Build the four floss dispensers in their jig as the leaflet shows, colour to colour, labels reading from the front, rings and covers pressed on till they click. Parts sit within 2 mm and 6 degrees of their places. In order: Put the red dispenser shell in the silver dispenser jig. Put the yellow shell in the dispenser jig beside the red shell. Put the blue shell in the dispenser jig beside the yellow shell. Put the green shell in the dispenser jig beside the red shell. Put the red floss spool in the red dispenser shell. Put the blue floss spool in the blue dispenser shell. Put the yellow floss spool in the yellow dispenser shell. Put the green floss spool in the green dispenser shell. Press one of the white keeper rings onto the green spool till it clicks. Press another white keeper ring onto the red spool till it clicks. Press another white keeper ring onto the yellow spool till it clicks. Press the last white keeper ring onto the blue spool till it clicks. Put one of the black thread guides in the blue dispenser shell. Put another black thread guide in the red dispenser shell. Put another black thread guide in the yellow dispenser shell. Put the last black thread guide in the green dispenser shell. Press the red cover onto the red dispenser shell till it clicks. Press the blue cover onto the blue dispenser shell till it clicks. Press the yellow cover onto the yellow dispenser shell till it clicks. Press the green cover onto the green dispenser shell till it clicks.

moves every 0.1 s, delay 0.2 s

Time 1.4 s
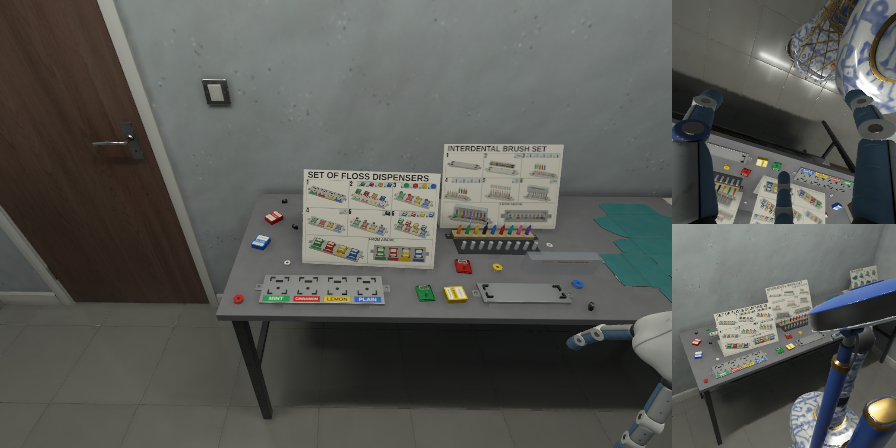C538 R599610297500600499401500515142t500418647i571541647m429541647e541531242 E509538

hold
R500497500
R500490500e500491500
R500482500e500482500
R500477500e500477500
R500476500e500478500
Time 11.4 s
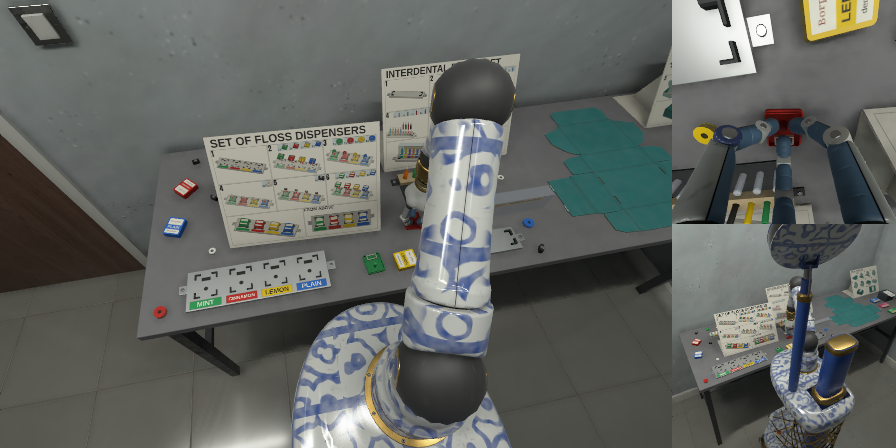C556 R556690379500600500411500545014t500485646i513507647m487507647e542560335 E490557

hold
Rm499501500
Rt500499501i501501500
Rt500502501i498499500m502499500
Rt500504500i496498500m504498500
Rt500505500
Rt500505500i495498500m504498500
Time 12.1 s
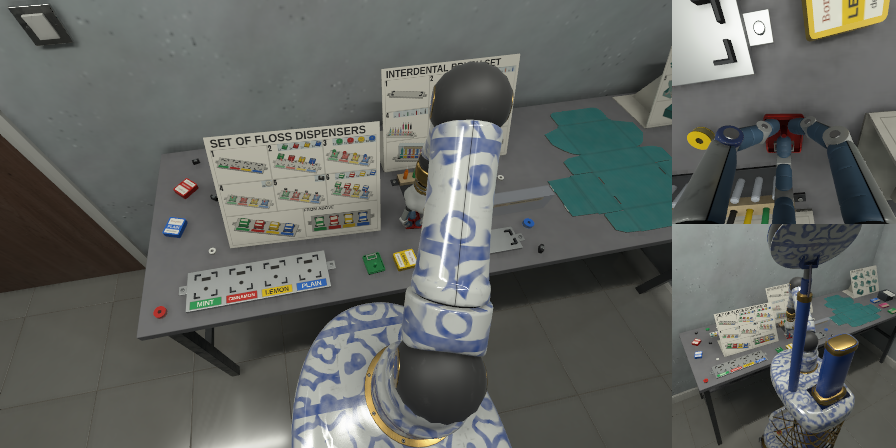C556 R556692379500600500411500545012t500486647i512507647m488507646e542561336 E490557

Rt500505500i498499500m502499500
Rt500502498i497498498m503498498
Rt500506496i492495495m508495495
Rt500509494i487492491m513492491
R500499500t500510495i486493492m514493492
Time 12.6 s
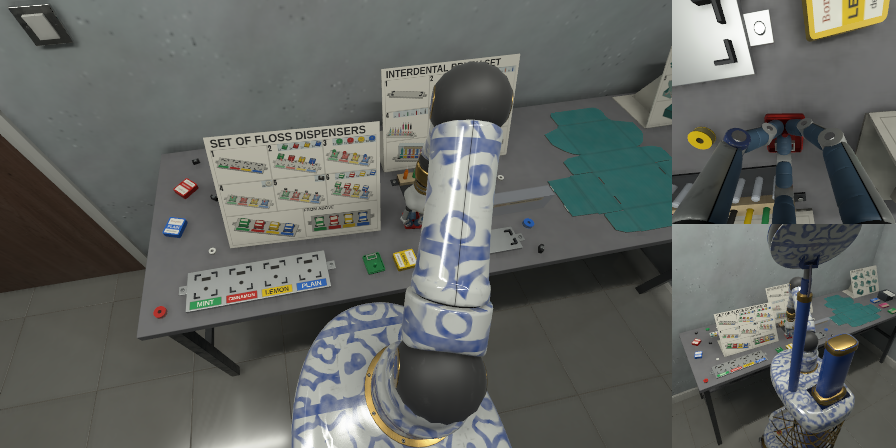C556 R556692379500600500411500545005t500491647i510506647m490506647e542561336 E490557

R500492500i487493492m513493492
R499484499e493489493
R495475493
R487470486
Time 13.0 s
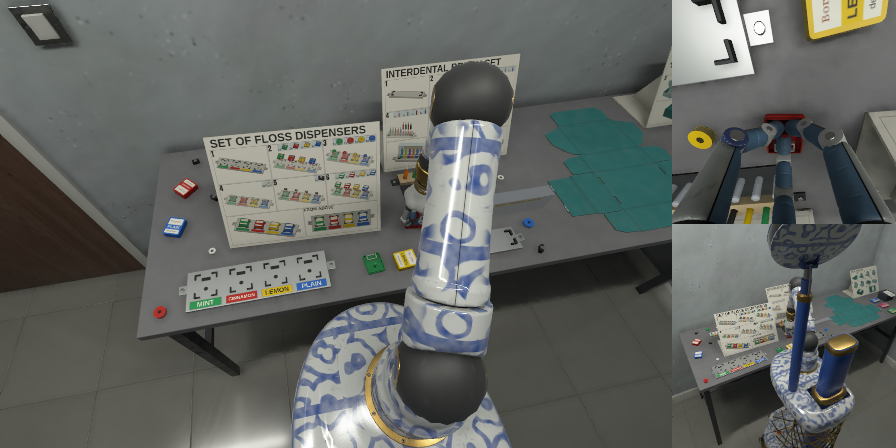C556 R556691379500600500411500545003t500491646i509505646m491505646e542560335 E490557

R472475473
R457485463499499500500
R447492464499498500500
R441496469499498500500
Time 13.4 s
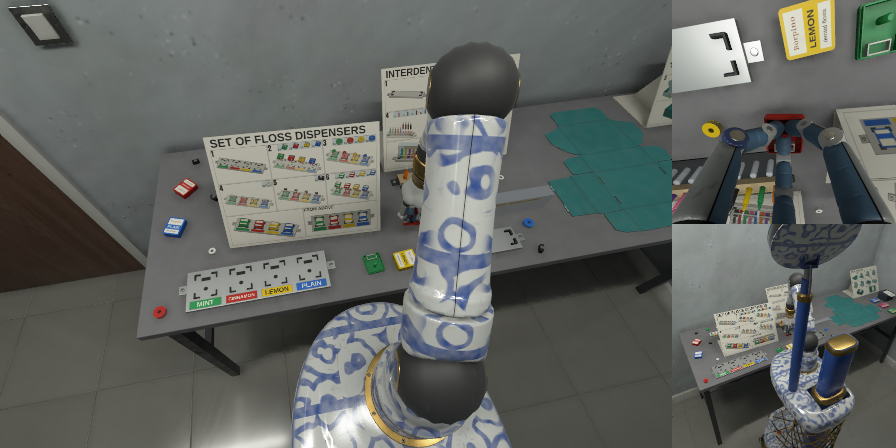C556 R550680373500600501411500545003t500491646i509505646m491505646e536550328 E490557

R438499474499498500500
R436500477499498501500
R436501480500498501500
R437502481500498500500
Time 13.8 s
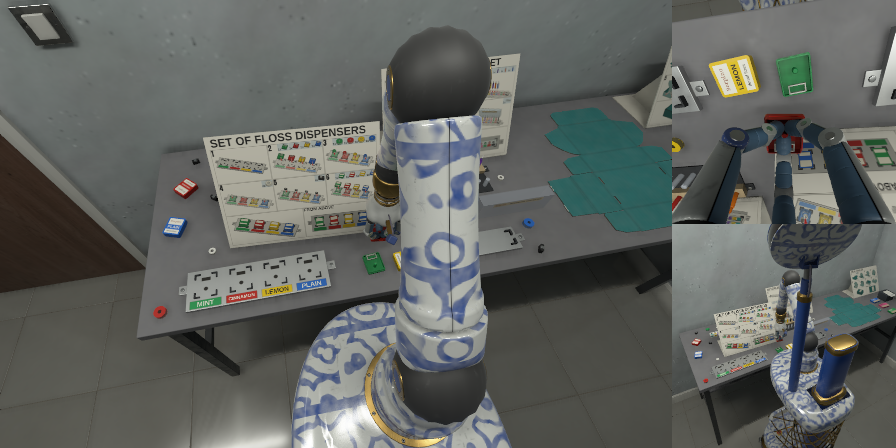C556 R526677359501600500410500543003t500491646i509505646m491505646e523543320 E490557

R435502481499498500500e459503485
R435501481499498501500e461504484
R435501482500498501500
R435502482500497501500
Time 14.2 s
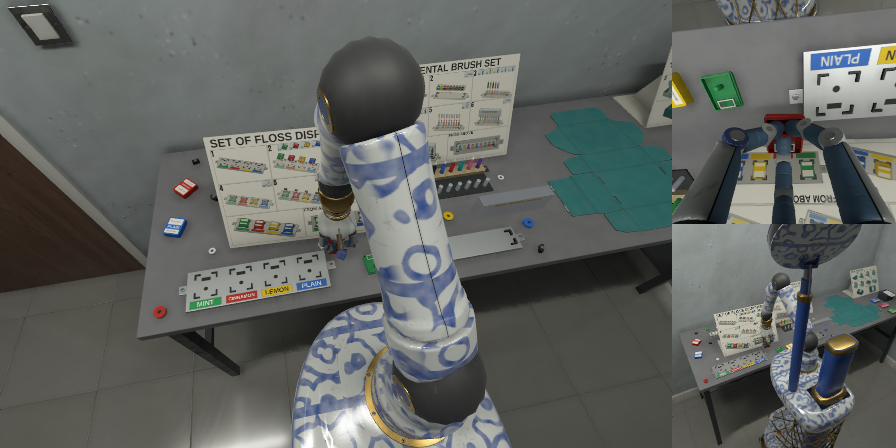C556 R499678350501600500408501540003t500491646i509505646m491505646e506543313 E490557

R436503482
R436503482500498501500m513494492
R437504482500498501500
R438506483500498501500
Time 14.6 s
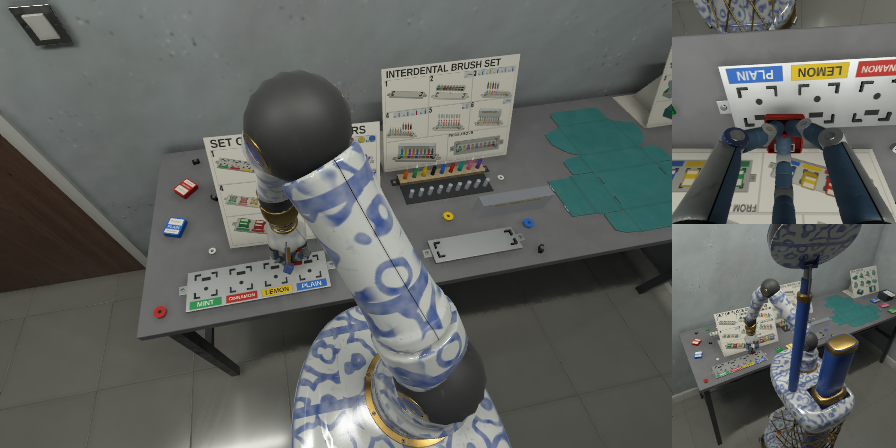C556 R471679343501600500407500537003t500491646i509505646m491505646e491546306 E490557

R448509486500498501500
R462511489500498501500
R479512494
R492512498
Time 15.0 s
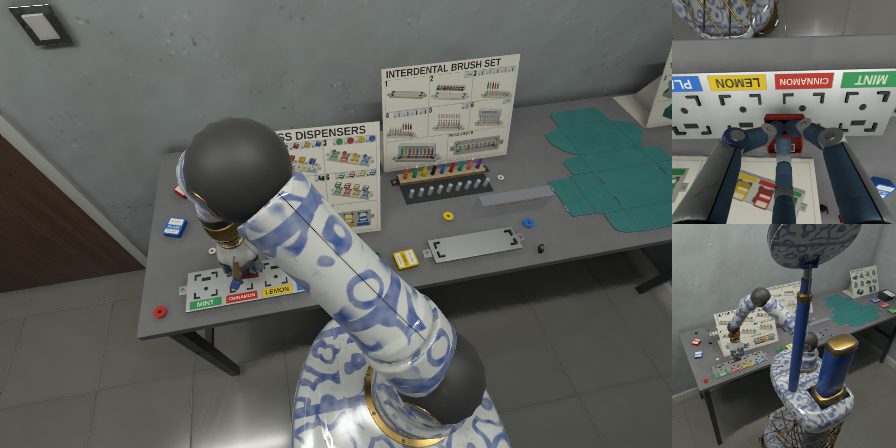C556 R446682336501600500406501535003t500492646i509505646m491505646e478554300 E490557

R498508500
hold
hold
hold
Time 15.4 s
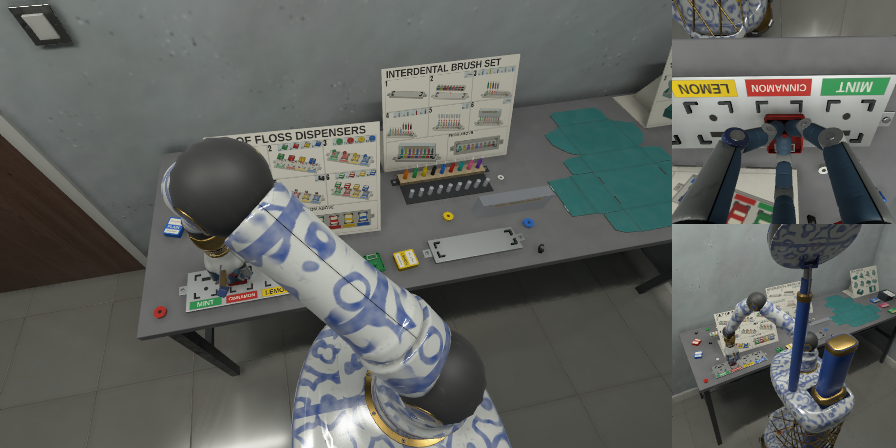C556 R440687334500600500406500534003t500492646i509505646m491505646e473558300 E490557

hold
R504500496505500501500
R507502492509500502500
R505503493507500501500
R502504498
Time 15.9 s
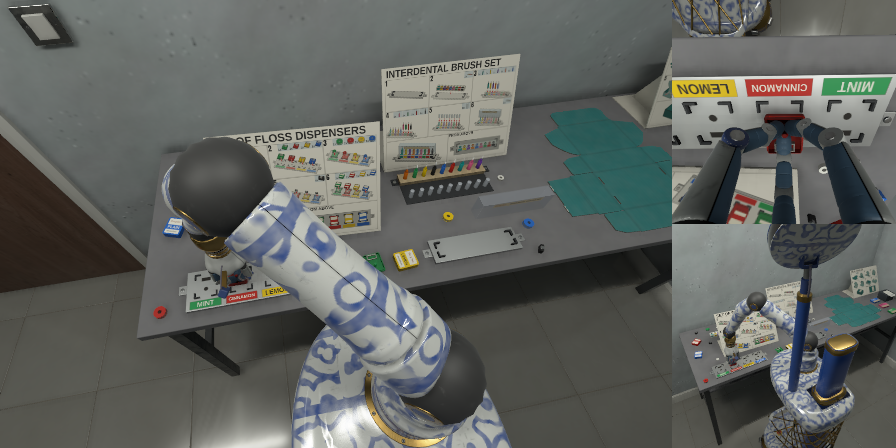C556 R440687334499600503406498534003t500492646i509505646m491505646e473557298 E490557

R500503499
R500501498498500500500
R500501499495500499500e501503507
R500502502492500498500
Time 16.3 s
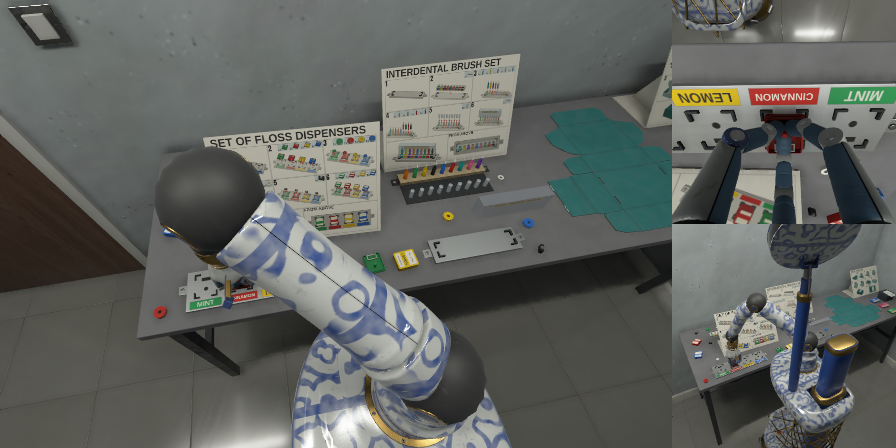C556 R442688332498600509406496533003t500492646i509505646m491505646e472557295 E490557

R500502501494500499500
hold
hold
Rt500506496i490495494m510496494
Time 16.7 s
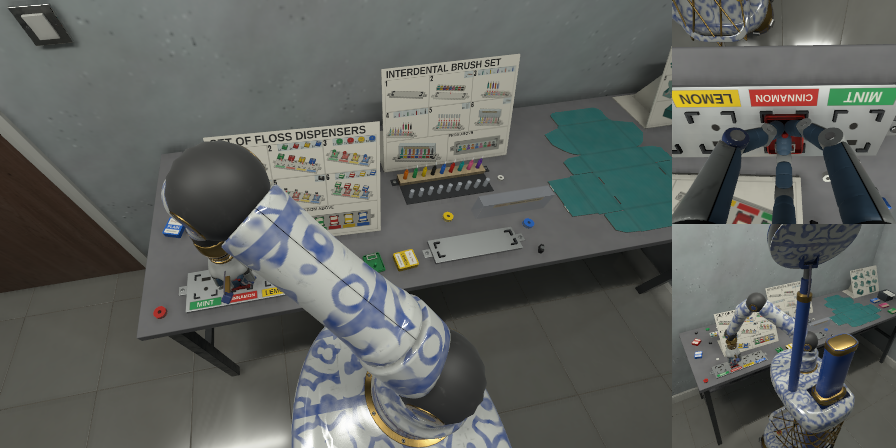C556 R442689332500600501406500534003t500492646i508505646m491505646e473558299 E490557

Rt500502499i496498498m504498498
Rt500499500i501500500m499500500
Rt500499500i501501500m499500500
Rt500498500i502501500m499501500
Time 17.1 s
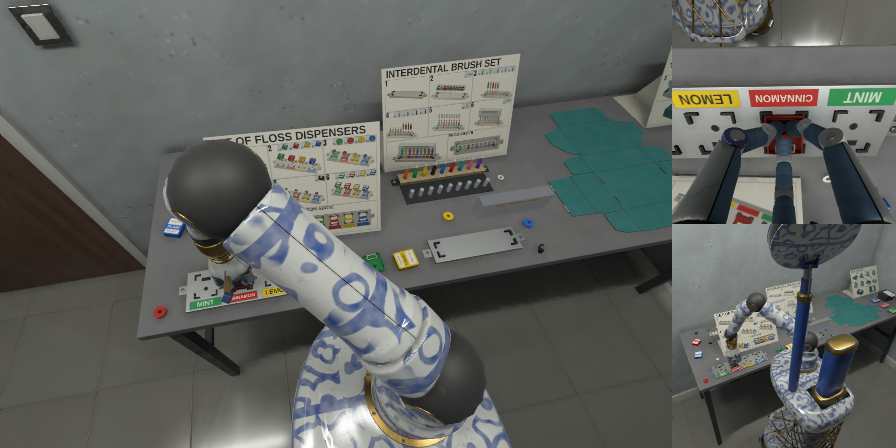C556 R442689332500600500406500534004t500491646i508505646m491505646e473558299 E490557

Rt500498500i502501500m499501500
Rt500497500i503501500m498501500
Ri502501500m498501499
Rm499501499
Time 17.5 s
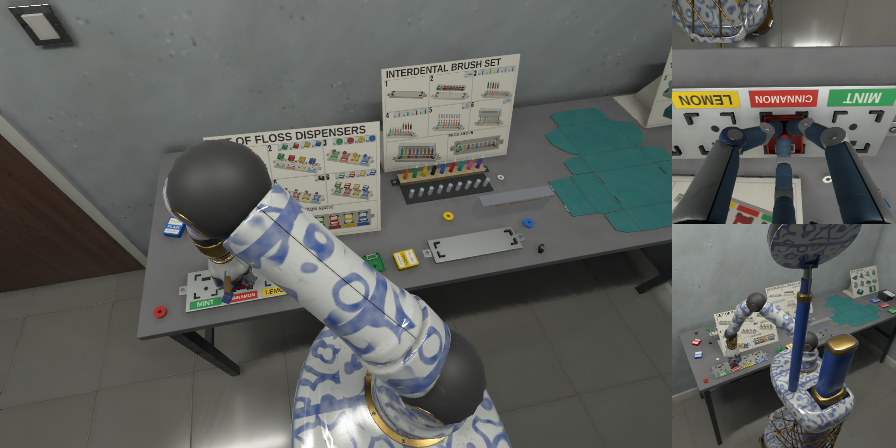C556 R442689332500600500406500534008t500489646i510506646m488507646e473558299 E490557

Rm501500500
R500498500
R501493500t500499500
R501485501t500498500
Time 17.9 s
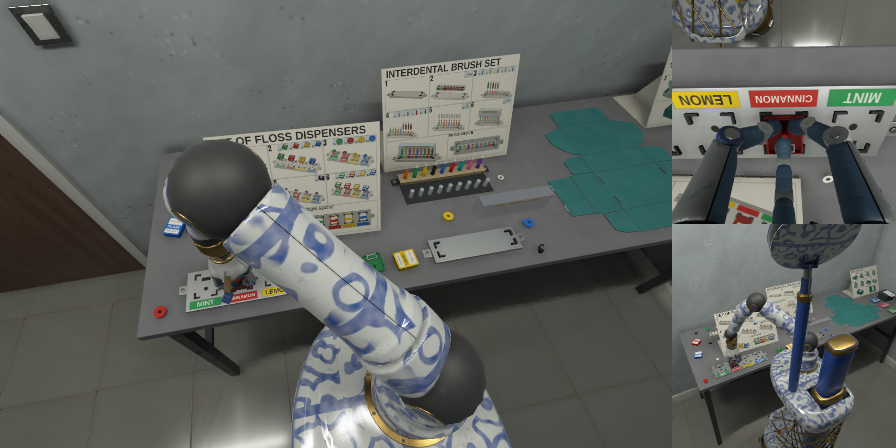C556 R442689332500600500406500534012t500487646i512507646m487507646e473558299 E490557

R502473504500502500500m499500500
R503463508500504500500i501500500
R506454516500508500500
R508449522499512499500t500499501
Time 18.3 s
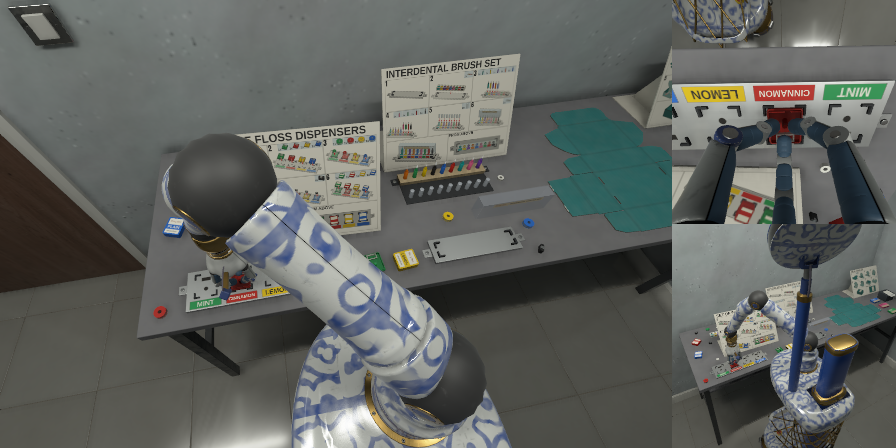C556 R442683333500600500406499535012t500486646i512507646m488507646e476554298 E490557

R509446526499513499500
R509447527500513500500i500501500e517484493
R509447527500514500500
R509447527500514499500
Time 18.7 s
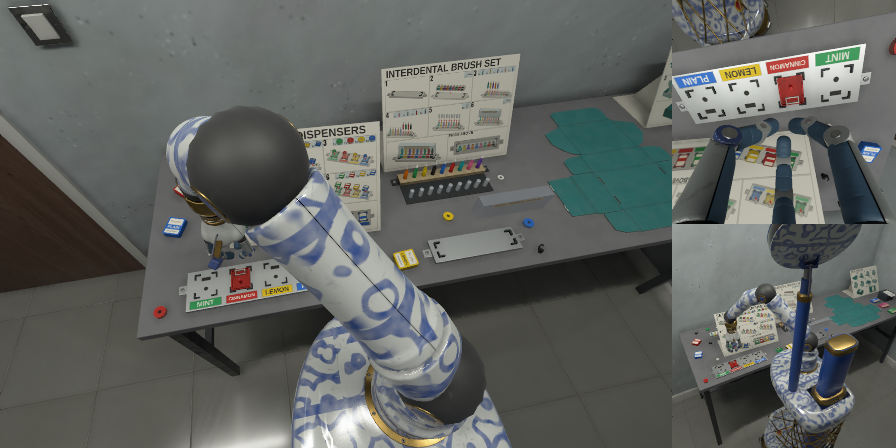C556 R445662341500600500413500548014t500485647i513507646m487507646e485545295 E490557

R510448528500515499500
R509449528500515500500
R510449529500515500500
R510452529500514499500
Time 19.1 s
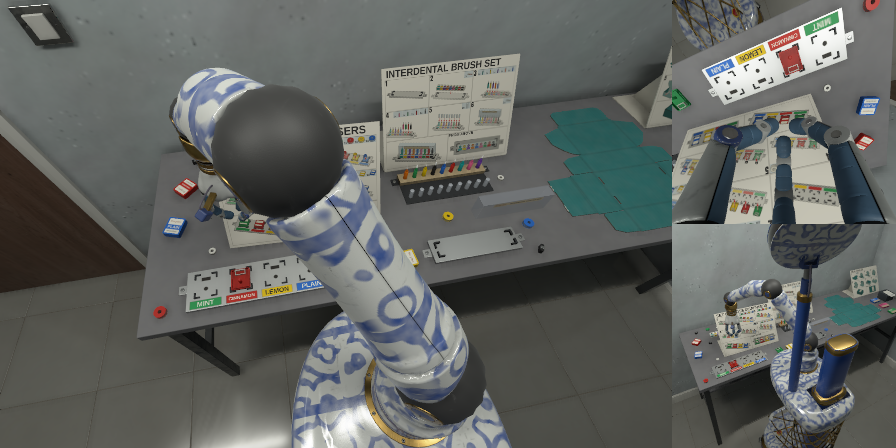C556 R449639353500600500425500566014t500484647i513508646m487507646e491540293 E490557

R508458525500513499500
R507467520500510500500
R505479514500507500500
R503487509500504500500
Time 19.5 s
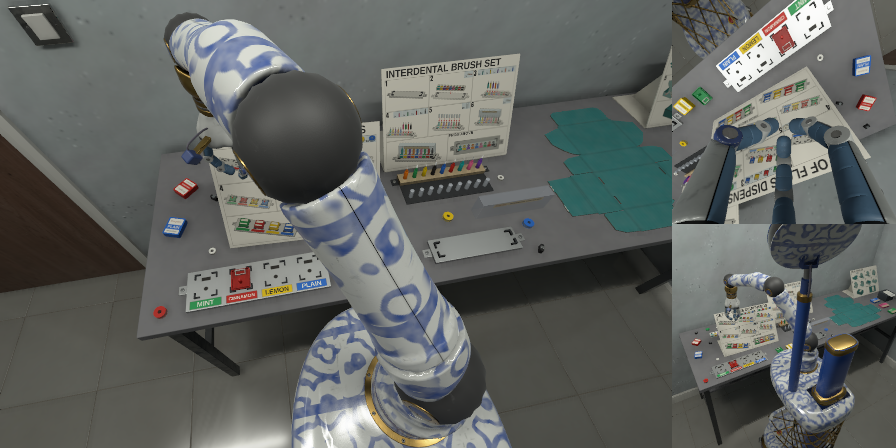C556 R452619364500600501440500580014t500484647i513508646m487507646e494539296 E490557

R501494504
R500498501500501500500
R500500500
hold
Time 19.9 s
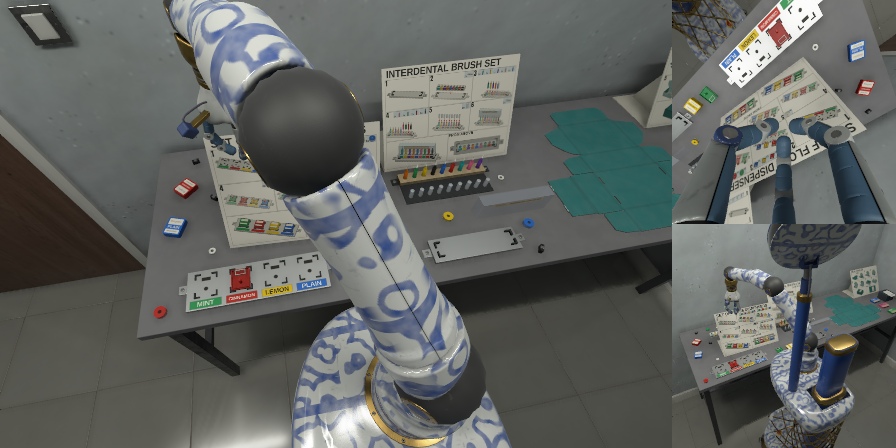C556 R454612369500600500445499584014t500484647i513508646m487507646e494540298 E490557

hold
B504498500
B511495500
B518491500
